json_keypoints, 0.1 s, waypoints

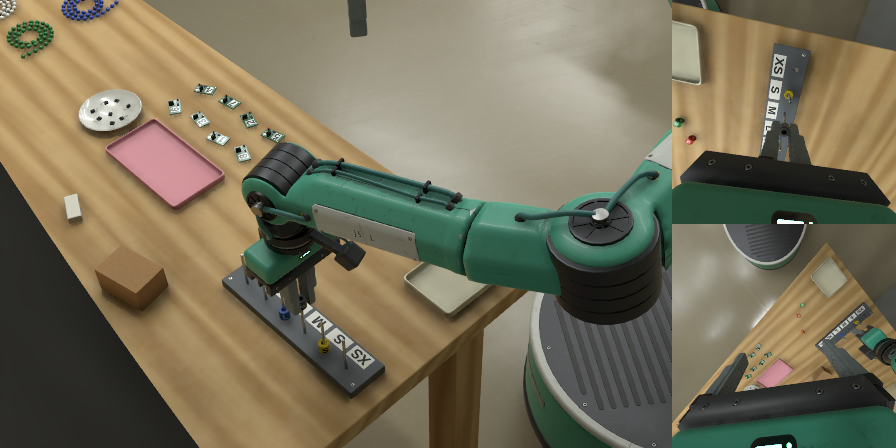R 577 28 345, 0 0 -100, 0 100 0, 110. L 687 285 84, 0 -1 -100, 80 61 0, 14. Camera 640 1118 1104, -1 -68 -73, -99 9 -7
{"right": {"points": [577.4, 27.7, 465.2, 577.1, -37.5, 345.3, 577.1, 92.5, 345.1]}, "left": {"points": [686.0, 286.3, 203.8, 699.9, 295.0, 83.7, 673.1, 274.5, 83.9]}}

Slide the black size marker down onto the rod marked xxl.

{"right": {"points": [577.4, 27.5, 465.1, 577.3, -37.6, 345.1, 577.3, 92.4, 345.0]}, "left": {"points": [699.3, 269.2, 236.4, 707.4, 274.2, 116.4, 691.4, 262.1, 116.5]}}
